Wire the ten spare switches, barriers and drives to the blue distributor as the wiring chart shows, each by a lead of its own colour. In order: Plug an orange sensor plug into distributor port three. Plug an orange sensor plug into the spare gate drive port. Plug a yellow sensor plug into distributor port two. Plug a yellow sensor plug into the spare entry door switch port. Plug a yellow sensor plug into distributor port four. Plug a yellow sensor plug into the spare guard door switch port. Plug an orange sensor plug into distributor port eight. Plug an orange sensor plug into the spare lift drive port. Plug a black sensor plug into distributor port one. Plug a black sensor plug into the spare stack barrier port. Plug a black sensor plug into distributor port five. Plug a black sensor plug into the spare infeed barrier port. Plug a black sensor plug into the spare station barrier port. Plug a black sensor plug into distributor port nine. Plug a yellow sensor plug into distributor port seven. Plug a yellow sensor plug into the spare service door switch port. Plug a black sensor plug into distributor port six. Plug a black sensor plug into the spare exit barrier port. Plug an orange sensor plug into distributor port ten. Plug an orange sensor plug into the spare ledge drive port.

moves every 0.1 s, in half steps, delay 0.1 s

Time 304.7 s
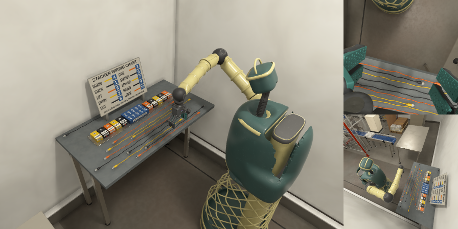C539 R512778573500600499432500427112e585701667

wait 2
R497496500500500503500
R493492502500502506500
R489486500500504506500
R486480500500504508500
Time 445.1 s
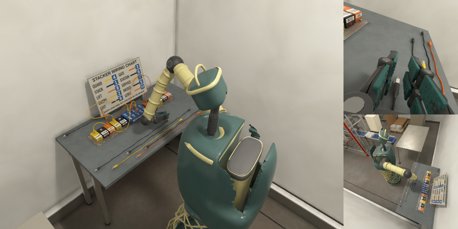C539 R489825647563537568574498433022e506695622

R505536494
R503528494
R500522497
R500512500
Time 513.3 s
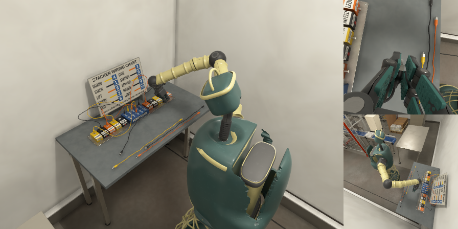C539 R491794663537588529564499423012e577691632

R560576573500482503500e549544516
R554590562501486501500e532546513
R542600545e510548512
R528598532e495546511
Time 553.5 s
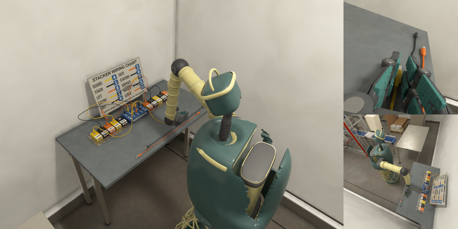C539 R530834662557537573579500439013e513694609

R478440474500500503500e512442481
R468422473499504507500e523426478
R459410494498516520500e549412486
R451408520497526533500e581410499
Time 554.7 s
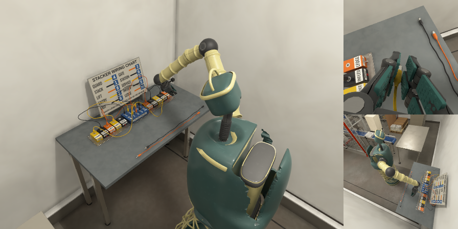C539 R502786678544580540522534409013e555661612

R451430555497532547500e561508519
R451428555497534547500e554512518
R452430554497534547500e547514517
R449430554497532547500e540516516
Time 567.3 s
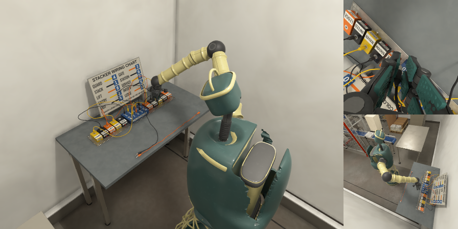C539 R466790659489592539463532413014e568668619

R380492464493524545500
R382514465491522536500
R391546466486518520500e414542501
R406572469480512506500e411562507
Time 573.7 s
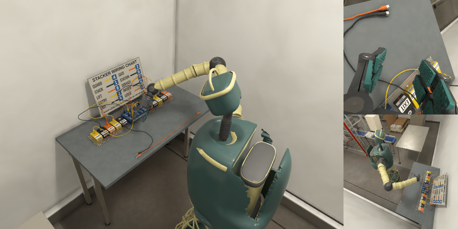C539 R443794603455575452412454510060e577703635

R542534427449532496500
R540548428447530494500e556586514
R540564431449528490500
R541572437449524487500
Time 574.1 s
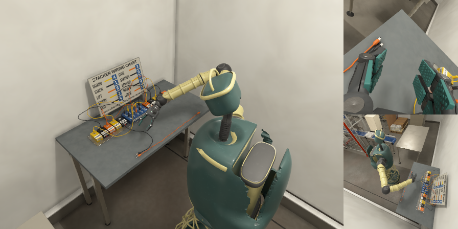C539 R452802587444556439417468546060e590716638

R535570440453522489500
R531564447460520490500
R524548460470514491500
R518534475479510494500
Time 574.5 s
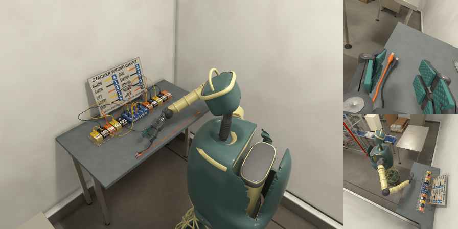C539 R459816575439541432424494565060e596734639

R508518486
R503506494
hold
hold
R490500488500504500500
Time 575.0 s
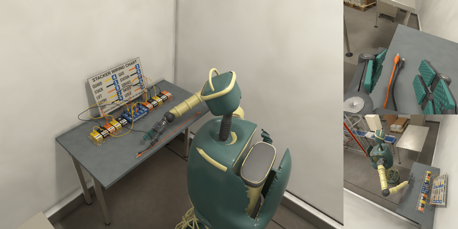C539 R461819573438538431426500567060e598739639

R479500475500508500500
R466500463500510500500
R458500452500514500500
R453500448500516500500
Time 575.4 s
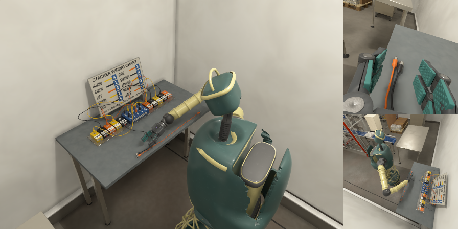C539 R456819568434537434429500571060e594740640

R456500450500516500500
R468498461500514500500
R479498475500510500500
R490500488
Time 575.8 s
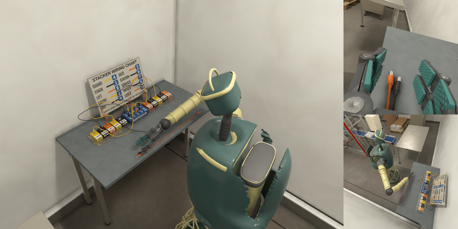C539 R447820558428538442437500578060e586745640

hold
R500500500
hold
R500500500500500500460
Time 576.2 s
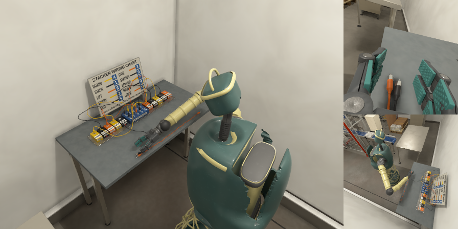C539 R446820557427538443439500579060e585746639

R503504506500500500460
R508510515500500500460
R515516525500500500477
R518522531
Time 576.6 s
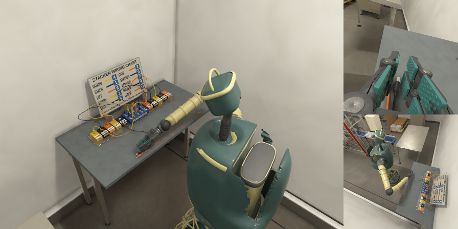C539 R447821559427538443439500579014e586747639

R514526526
R509528517
R506530508
R503528503
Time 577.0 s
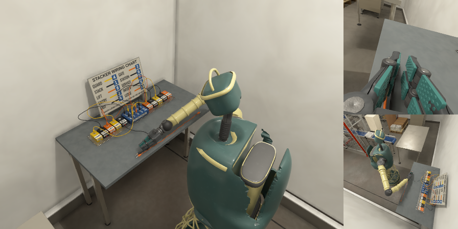C539 R450827564427538443439500579013e590750639

R500524500e504530496
R499520499e501526496
R500510500e501510499
Re499504499
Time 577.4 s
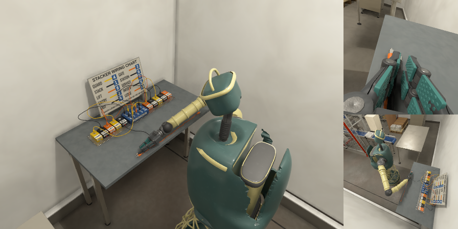C539 R450831565427537443439500579013e591755638

R499506499500500500487
hold
R500506500
R499506501503500500500
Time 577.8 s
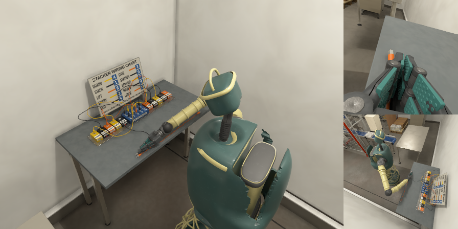C539 R450831565427537443439501579003e591756638

hold
hold
R499494501
R497480503
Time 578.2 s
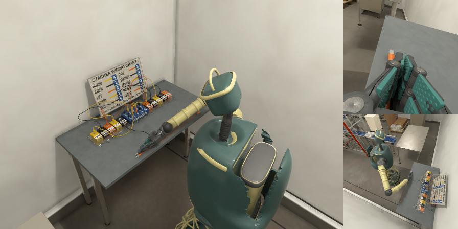C539 R450831565427537443438500579003e591756638

R489466509
R479460516
R468474528
R461498535
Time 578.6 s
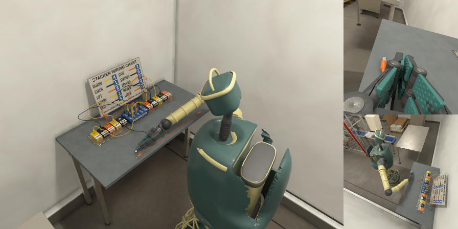C539 R447824568427537443439500579003e590750639

R471520525
R486532512
R496530502
R500524500
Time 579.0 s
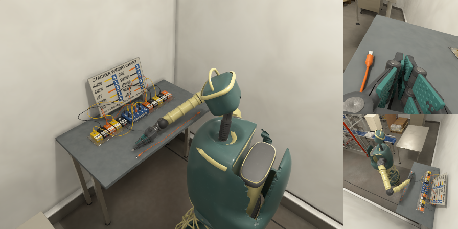C539 R442829572427537443438500579003e585751639

R500514500
hold
hold
R500500497
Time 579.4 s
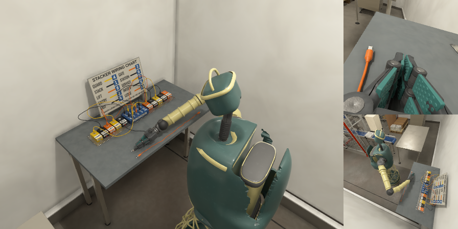C539 R442832572427537443439500579003e585754639

hold
hold
hold
R500500500500500500519
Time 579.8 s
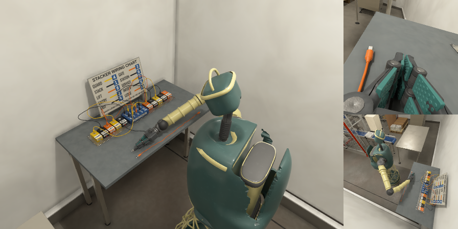C539 R442832572427537443439500579003e585754639

hold
hold
hold
R499492499
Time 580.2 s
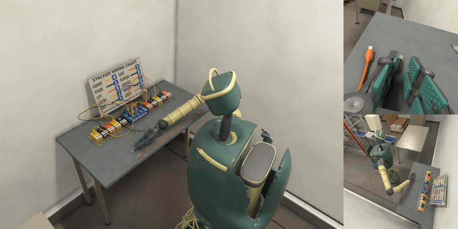C539 R442832572427537443439500579022e585754639

R499482499
R498470496500500500538
R497460489
R489456479
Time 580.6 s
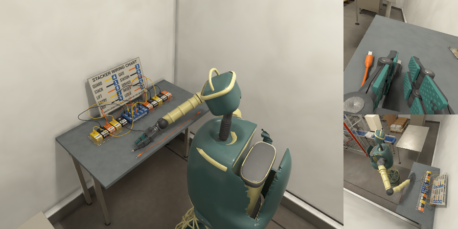C539 R442827572427537443439500579027e585752639

R484464468
R483476465
R486482474
R492490485
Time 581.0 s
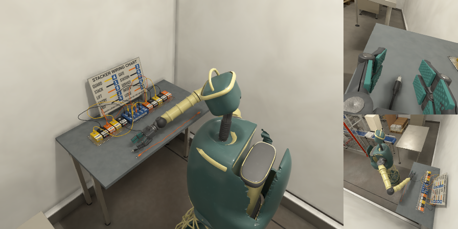C539 R439820566427537443439500579060e581746639

hold
R499500499
hold
hold
R497508500500504500462
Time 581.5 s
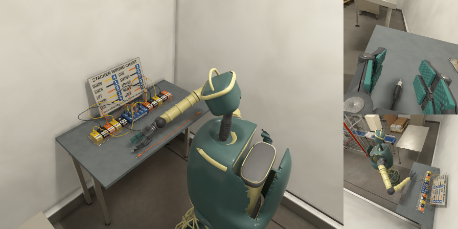C539 R438819564427537443439500579060e580746639

R496520504500510500500
R493532507500514500500
R492538509500516500500
R493536504500514500500
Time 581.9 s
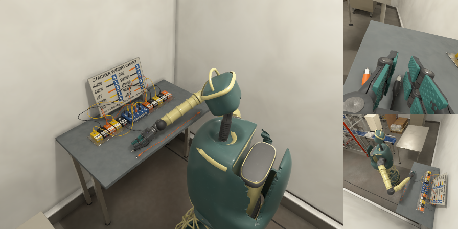C539 R437824565423537448444500583022e581751639

R496530502
R499524499
R501520499500502500500
R500512500
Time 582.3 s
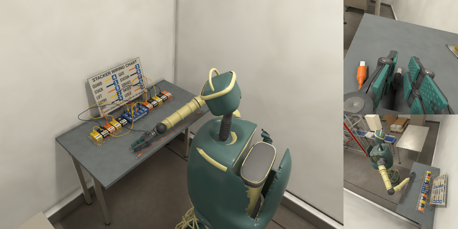C539 R436831566420537453449500586022e582759638

hold
hold
R499500499500500500490
R500500500500500500490
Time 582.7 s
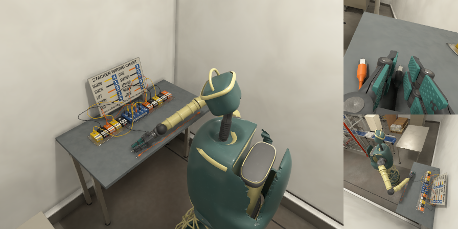C539 R436832566420537453449500586022e582761637

R500500500501500501490
R499500499500500500493
R499500499500500500493
R499500499500500500493
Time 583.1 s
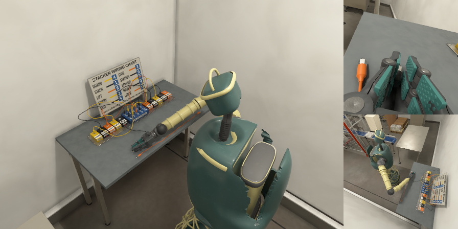C539 R436832566420537453449500586014e582761637

hold
hold
R507486504
R517466511
R527442518503498500500
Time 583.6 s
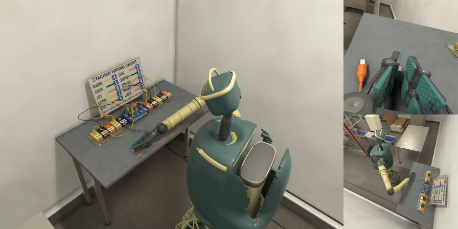C539 R437830567420537453450500586013e583760637

R532428522504496501500
R519432523508490500500
R503442523513484501500e496412507
R495448523516482501500
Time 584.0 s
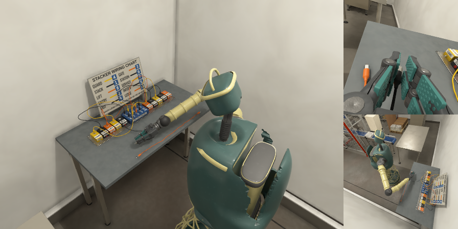C539 R442816572422538451446495584013e589745640

R495448523517482502500
R488442527521476504500
R480438533527472503500
R474434536533468503500
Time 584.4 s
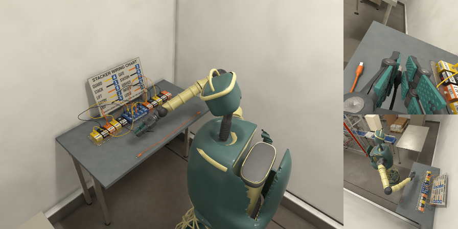C539 R441806577427542446435484575013e586728640

R471424539537462505500
R469416542538458506500e456414483
R467416546541458506500e457426481
R467418546541458506500
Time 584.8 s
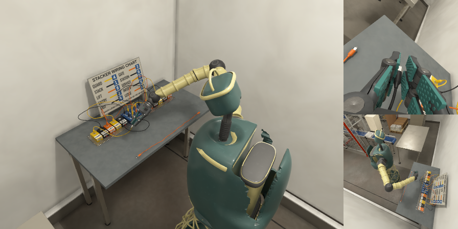C539 R435787587442556440418462543013e578708637

R467416546541458506500
R466414545540458507500
R467414543540458507500
R467416543541460506500e453450474
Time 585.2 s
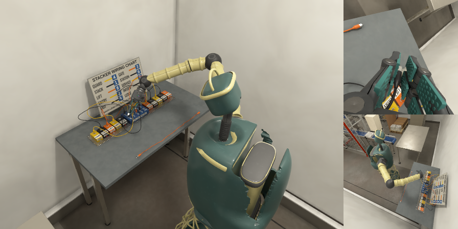C539 R428769597457570444414449503013e568694632

R467416546541460506500
R467414546540458507500
R467416546540458507500
R466414545541458506500
